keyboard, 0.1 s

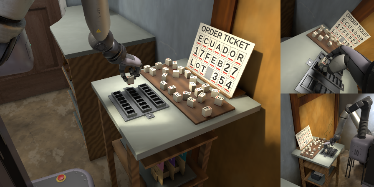R -44 395 693, -7 98 16, 91 0 42, 11, tips 13 22 104, 13 55 106, 5 37 56, -8 35 49. Base. Camera 1261, -1 55 83, 100 2 0

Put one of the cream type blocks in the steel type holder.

> x11
